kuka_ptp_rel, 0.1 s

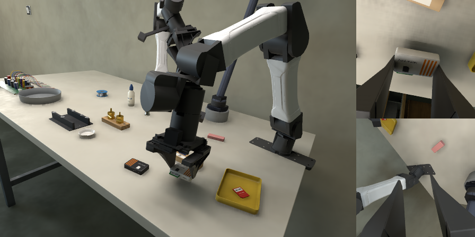R joints 52 -20 102 62 67 -101, 231 -34 251, 2 67 -74, -32 -70 -64, 40. L joints 15 28 87 56 95 28, 435 194 38, 16 4 -99, -23 97 0, 54. Camera 774 456 335, -70 -61 -37, -68 73 10

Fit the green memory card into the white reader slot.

L: PTP_REL {A1 -0.05, A2 0.42, A3 0.85, A4 -1.20, A5 0.12, A6 0.41}
L: GRIP(44.2)
